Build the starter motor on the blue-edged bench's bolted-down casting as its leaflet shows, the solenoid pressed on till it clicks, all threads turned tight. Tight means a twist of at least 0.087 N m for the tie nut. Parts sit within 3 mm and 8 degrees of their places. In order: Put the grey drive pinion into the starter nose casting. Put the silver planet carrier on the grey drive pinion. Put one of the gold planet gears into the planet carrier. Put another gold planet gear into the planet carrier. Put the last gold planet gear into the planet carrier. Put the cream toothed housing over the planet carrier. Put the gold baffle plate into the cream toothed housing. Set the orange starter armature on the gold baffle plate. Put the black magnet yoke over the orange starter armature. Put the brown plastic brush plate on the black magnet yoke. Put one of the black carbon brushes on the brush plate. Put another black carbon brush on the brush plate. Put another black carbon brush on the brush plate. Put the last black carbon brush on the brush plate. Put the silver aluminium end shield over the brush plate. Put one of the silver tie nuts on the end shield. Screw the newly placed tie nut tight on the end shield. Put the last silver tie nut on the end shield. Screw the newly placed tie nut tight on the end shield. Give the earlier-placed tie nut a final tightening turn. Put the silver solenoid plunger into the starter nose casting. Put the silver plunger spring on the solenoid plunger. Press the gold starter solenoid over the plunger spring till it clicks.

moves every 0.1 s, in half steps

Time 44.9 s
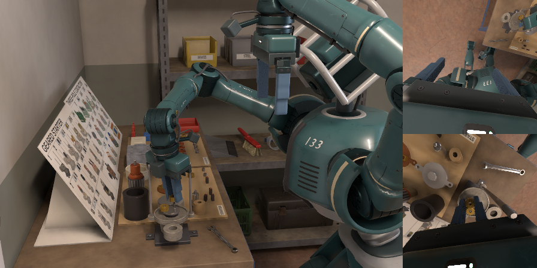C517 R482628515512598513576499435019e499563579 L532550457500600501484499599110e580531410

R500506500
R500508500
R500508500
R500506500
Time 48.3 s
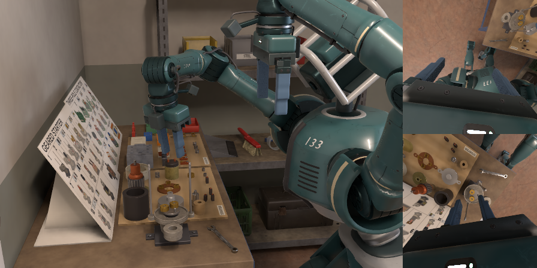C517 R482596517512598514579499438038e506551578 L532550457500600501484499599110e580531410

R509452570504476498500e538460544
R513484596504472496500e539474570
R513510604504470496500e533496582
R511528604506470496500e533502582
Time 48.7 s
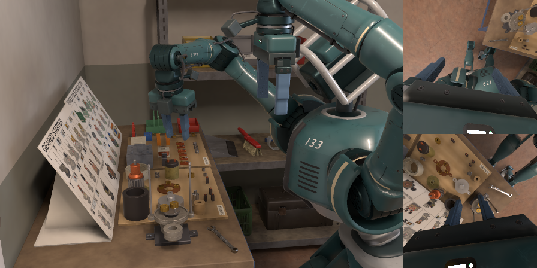C517 R484594537511598519590499456038e513546590 L532550457500600501484499599110e580531411

R511536602506468498500e533510580
R511540600506468498500e529522580
R511542598506468498500e527534580
R509542600508468498500e529540578
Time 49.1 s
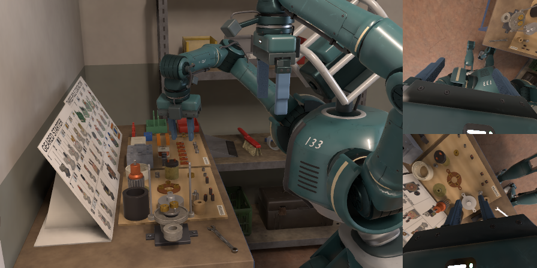C517 R486602558507597525598499478038e519551608 L532550457501600501484499599110e580531410

R511542598508468500500e535544576
R511542598506468500500e541548574
R509542598506468500500
R509548596506468500500
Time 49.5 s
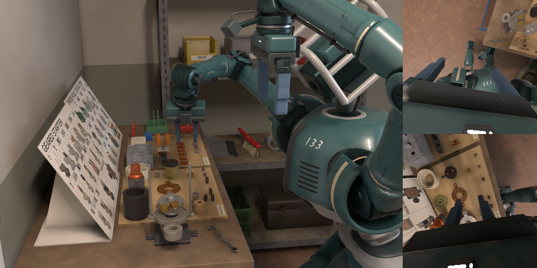C517 R488611579500595530600500502038e528561624 L532550457500600501484499599110e580531410

R509554590506468500500
R509562584506470500500
R507570576506472500500
R505572558506476500500
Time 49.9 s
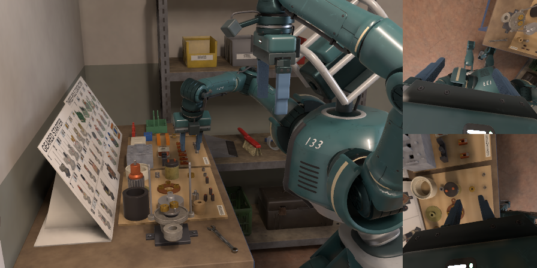C517 R489625596493594532597499524038e539577637 L532550457500600501484499599110e580531410

R502568538506480502500
R500554520504484502500
R500538508
R500520502500496500500
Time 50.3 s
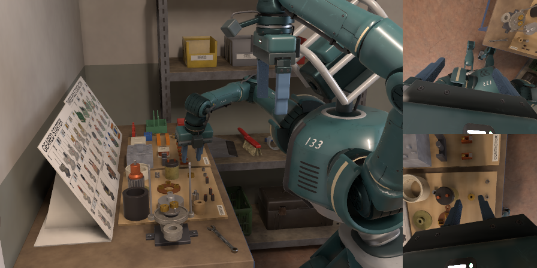C517 R489636600489594533594499533038e543584640 L532550457500600501484499599110e580531410

R500508500
hold
hold
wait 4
R500514500
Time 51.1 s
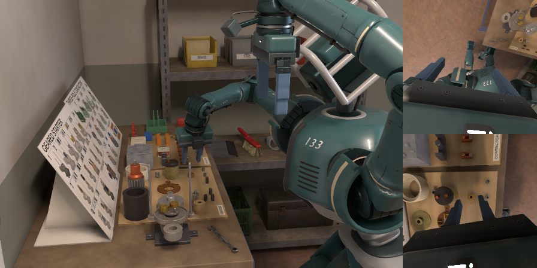C517 R489636600489594533594499533038e543585640 L532550457500600501484499599110e580531411

R500528500
R500536500
R500540502502502500500
R500540502
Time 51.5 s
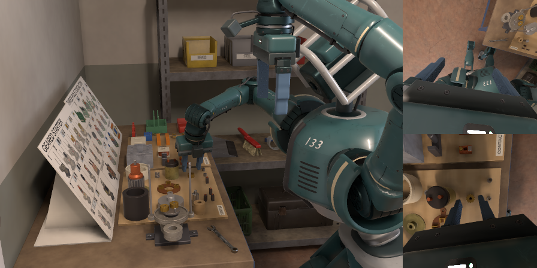C517 R489644601489593534595499533038e543586640 L532550457500600501484499599110e580531411

R500534500500500500500
R500526500
R500518500
R500510500
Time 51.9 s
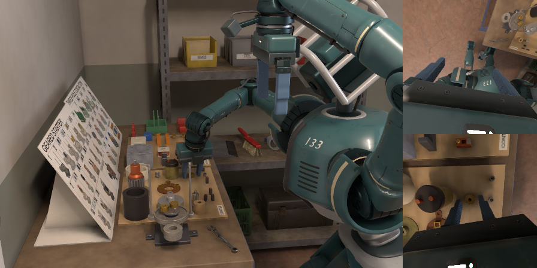C517 R489649601489593534594499533038e542587640 L532550457500600501484499599110e580531411

hold
hold
hold
R500500500500500500474
hold
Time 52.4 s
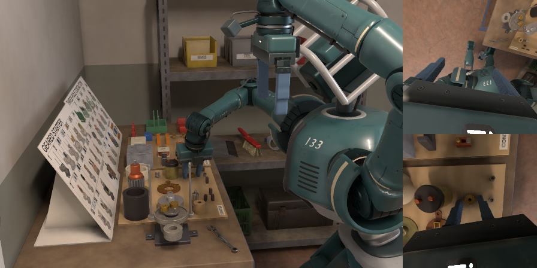C517 R489649601489593534594499533031e542587640 L532550457500600501484499599110e580531411

hold
hold
hold
hold
R500490500500500500493
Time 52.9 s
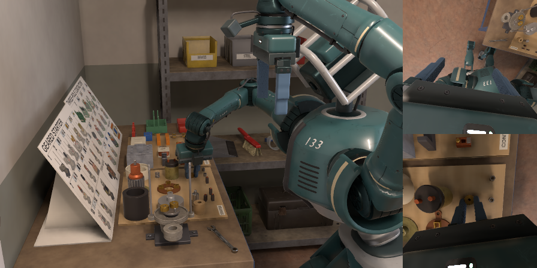C517 R489649601489593534594499533019e542587640 L532550457500600501484499599110e580531411

R500472498
R500448490
R498424478500498500500
R496414460
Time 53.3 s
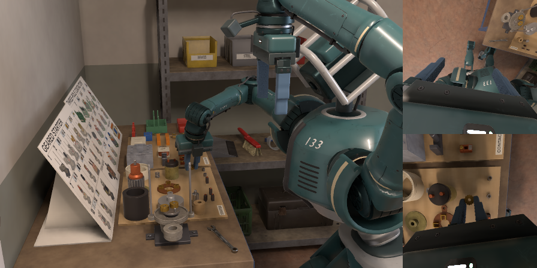C517 R489639598489593534594499533019e541585640 L532550457500600501484500599110e580531411

R495416440500498500500
R493426424
R493434412500498500500
R493444406500498500500
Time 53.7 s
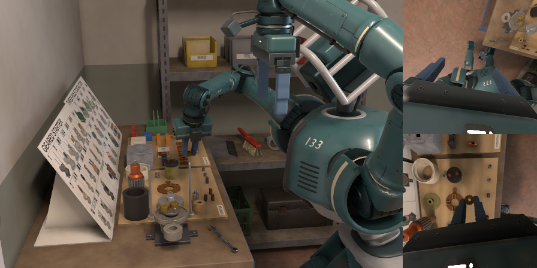C517 R488623583488593534594499535019e530572631 L532550457500600500484500599110e580531411

R491450402500496500500
R491452400
R491454402498496498500e459430416
R491454400e469430412
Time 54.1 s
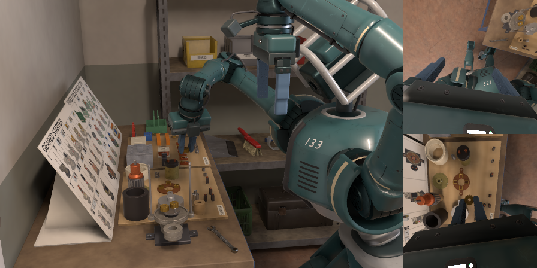C517 R487612562488593534593499537019e519559615 L532550457500600500484500599110e580531411

R491454400500498500500e469444410
R491456400500498502500e473456410
R491454402500496500500e489448406
R491456400498496500500e495452404
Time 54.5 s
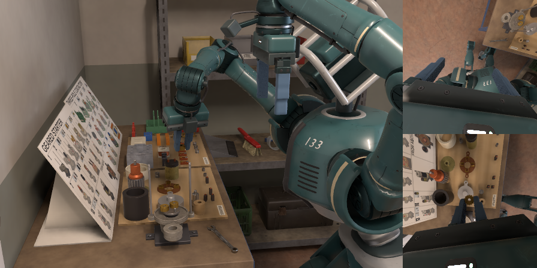C517 R485603541487593534592499538019e514547595 L532550457500600500484500599110e580531411

R491458398e491466402
R491470398500498500500e487484402
R491486396500496500500e485496400
R491518404e483508410
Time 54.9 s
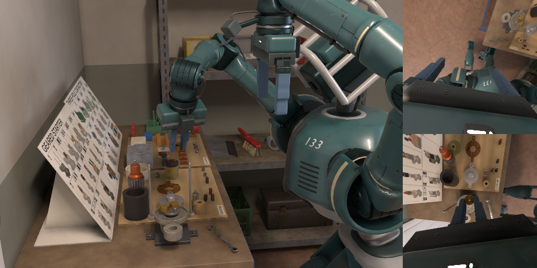C517 R484596519487593533592498540019e512543573 L532550457500600500484500599110e580531411

R493556422
R494586450500498502500
R496604476500496502500
R498600494498496500500
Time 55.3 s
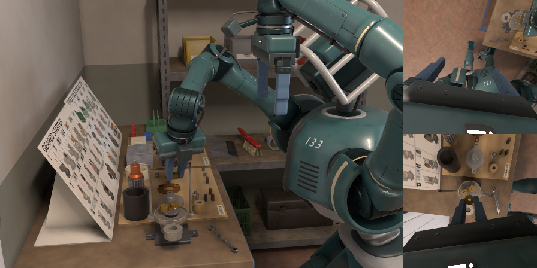C517 R483612507486593534591499542019e507549561 L532550457500600501484500599110e580531410

R500588498
R500566500
R500544500e494512494
R500522500
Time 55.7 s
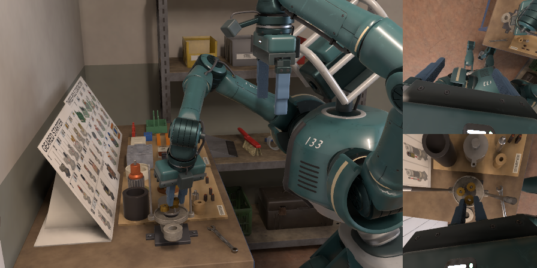C517 R483627507486593533590499543019e503555560 L532550457500600501484499599110e580531410

hold
hold
hold
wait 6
R500502500
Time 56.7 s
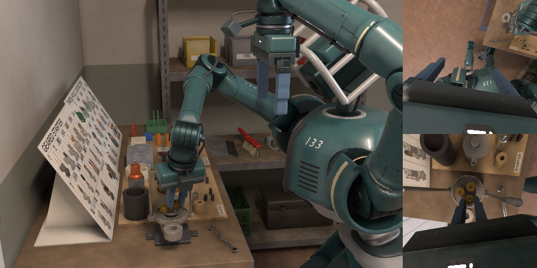C517 R483628507486594532590499543019e503555560 L532550457500600501484500599110e580531410

R498504500
R498508500
R500508498
R500506500
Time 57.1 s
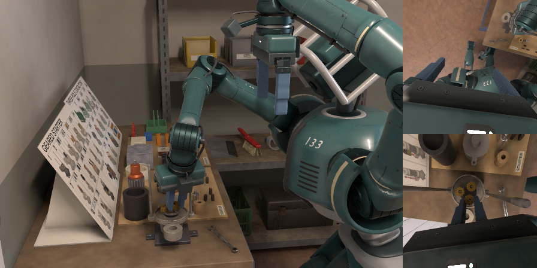C517 R483629506486594532590499543019e503556560 L532550457500600501484500599110e580531410

R500504500
R500504500
R500504500
R500504500
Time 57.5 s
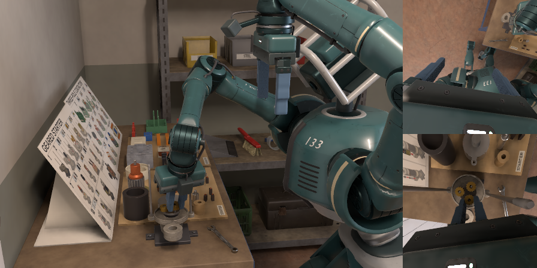C517 R483630506486593533590499543019e503556560 L532550457500600501484499599110e580531410

R500504500
R500506500
R500508500
R500510500
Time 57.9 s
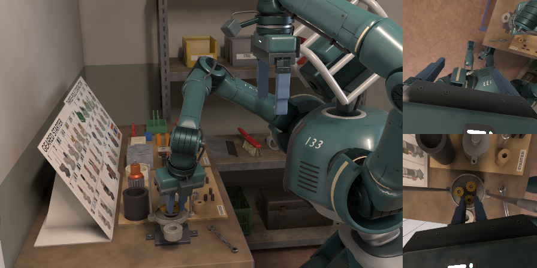C517 R483631506486594533590499543019e502556560 L532550457500600501484499599110e580531410

R500508500
hold
R500502500
R500502500
R500502500
hold
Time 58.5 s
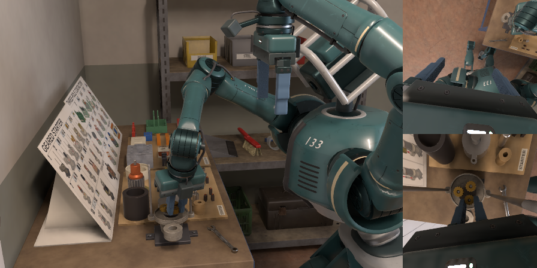C517 R483632506486593533590499543019e502557560 L532550457500600501484499599110e580531410

R500500500
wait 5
R500500500500500500510
R500500500500500500508
hold
hold
hold
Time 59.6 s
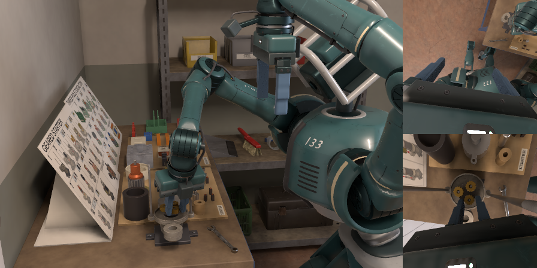C517 R483632506486593533590499543027e502557560 L532550457500600501484499599110e580531410

R500486500
R500468500
R500442502
R498420508498498500500
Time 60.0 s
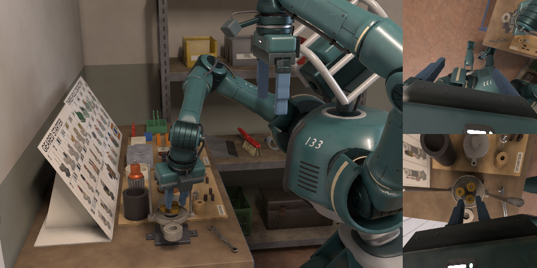C517 R483626507486593533590499543027e503554561 L532550457500600501484499599110e580531410

R488414530496496498500
R479426558494496496500
R469454582492496496500
R463480596492496496500e513500598
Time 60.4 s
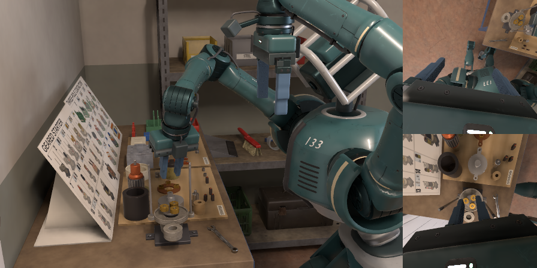C517 R478611517487595528589499545027e506550575 L532550457500600501484499599110e580531410

R461500600492494496500
R463508600492494496500
R463516600492494494500
R461518600492494494500
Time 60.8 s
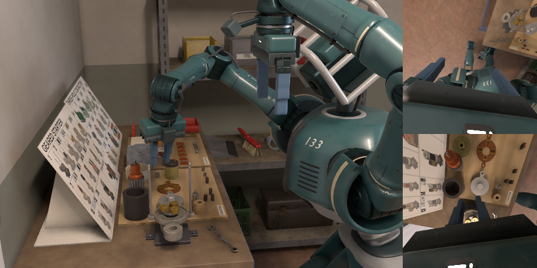C517 R470612539489597521587500549027e509554595 L532550457500600501484499599110e580531410

R461518600492494496500e523532578
R461518600492496496500e527530572
R463518600492494494500e527532564
R463518602492494494500
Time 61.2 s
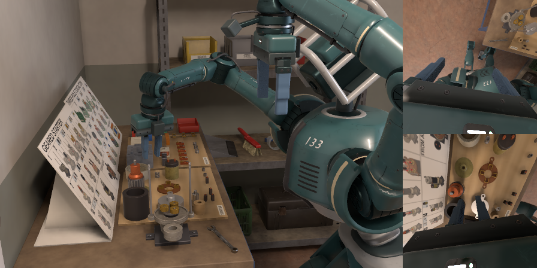C517 R461616560492599514585500553027e514562611 L532550457500600501484499599110e580531410

R463518600492494494500
R461518600492494494500
R463524598492494496500
R463528598492496496500
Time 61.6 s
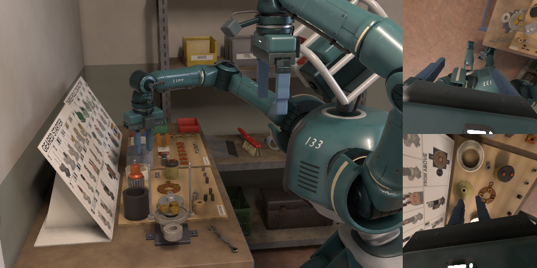C517 R453620581495600507582500557027e518569620 L532550457500600501484499599110e580531410

R465540594494496494500e506524516
R467552584494494494500
R475562564494494496500
R484566544494496498500
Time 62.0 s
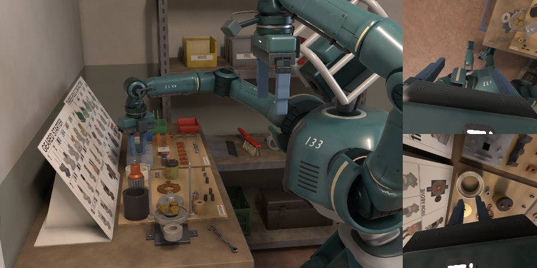C517 R446630599499600501580500560027e518575623 L532550457500600501484499599110e580531410

R492554522
R496536508
R498518502500500500500
hold
